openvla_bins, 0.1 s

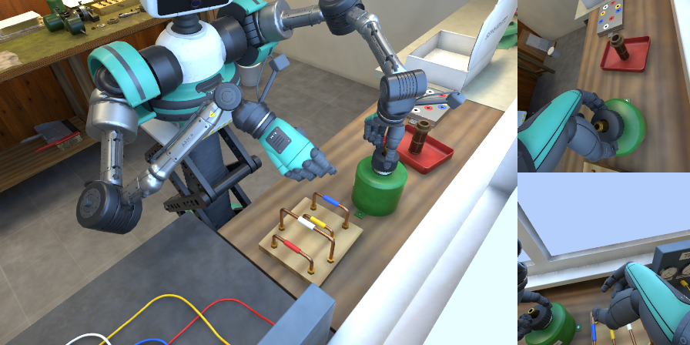R 130 -20 655, 69 31 65, 36 63 -69, 17, tips 15 24 124, 15 70 125, 6 44 74, -10 40 66, -21 39 59. L 298 -36 794, 1 87 49, -18 48 -86, 55, tips 15 -14 124, 24 -84 125, 6 -83 125, -10 -40 66, -21 -39 59. Base. Camera 1544, -6 -72 -69

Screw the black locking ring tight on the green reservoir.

128 128 128 128 128 128 45 128 128 128 128 128 128 128 128 128 128 128 128 128 128 128 128 128 128 128 131 130 100 129 121 125 128 132 127 128 131 127 128 128 128 128 128 128 128 128 128
